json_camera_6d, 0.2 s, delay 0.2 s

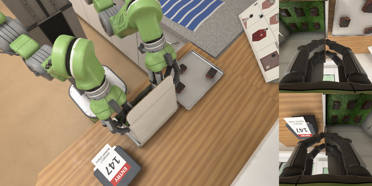R -45 96 492, 34 67 66, 70 -65 30, 0, tips 18 -8 146, 18 5 146, -18 7 147, -18 -6 147. L 97 -31 543, 35 66 67, 75 -63 23, 0, tips 18 5 146, 18 -9 146, -18 -7 147, -18 6 146. Base. Camera 652, -4 -42 -91
{"right": {"position": [-0.045, 0.096, 0.492], "rotation": [-0.630, -0.363, 0.687, 0.699, -0.650, 0.297], "gripper": 0.000, "thumb": [0.018, -0.008, 0.146], "index": [0.018, 0.005, 0.146], "middle": [-0.018, 0.007, 0.147], "ring": [-0.018, -0.006, 0.147]}, "left": {"position": [0.097, -0.031, 0.543], "rotation": [-0.568, -0.420, 0.708, 0.745, -0.628, 0.225], "gripper": 0.000, "thumb": [0.018, 0.005, 0.146], "index": [0.018, -0.009, 0.146], "middle": [-0.018, -0.007, 0.147], "ring": [-0.018, 0.006, 0.146]}, "base": [0.000, 0.000, 0.000]}

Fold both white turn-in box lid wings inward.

{"right": {"position": [-0.056, 0.089, 0.515], "rotation": [-0.462, -0.290, 0.838, 0.762, -0.614, 0.208], "gripper": 0.000, "thumb": [0.018, 0.005, 0.140], "index": [0.018, -0.013, 0.136], "middle": [-0.018, -0.014, 0.135], "ring": [-0.018, 0.014, 0.136]}, "left": {"position": [0.082, -0.034, 0.565], "rotation": [-0.564, -0.199, 0.801, 0.678, -0.666, 0.311], "gripper": 0.000, "thumb": [0.018, -0.010, 0.139], "index": [0.018, 0.010, 0.137], "middle": [-0.018, 0.015, 0.135], "ring": [-0.018, -0.013, 0.136]}, "base": [0.000, 0.000, 0.000]}
